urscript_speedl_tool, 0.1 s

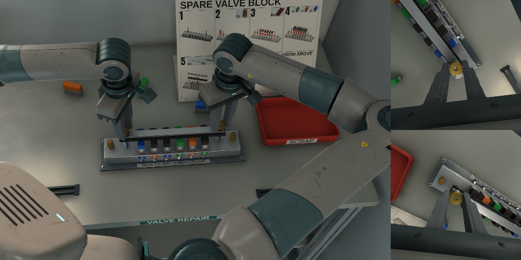R 117 929 644, 0 100 0, -87 0 -49, 27. L -131 930 618, 0 100 0, -36 0 -93, 26. Base. Camera 1854, 4 83 56, 100 -5 0

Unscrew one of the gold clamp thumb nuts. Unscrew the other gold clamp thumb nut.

speedl(in_tool([0.001, -0.001, 0.005, 0.00, 0.00, 2.03]), a=5) # right
rq_move(172) # right
speedl(in_tool([0.000, 0.000, 0.000, 0.00, 0.00, 2.09]), a=5) # left
rq_move(173) # left
set_base([0.000, 0.000, 0.00])
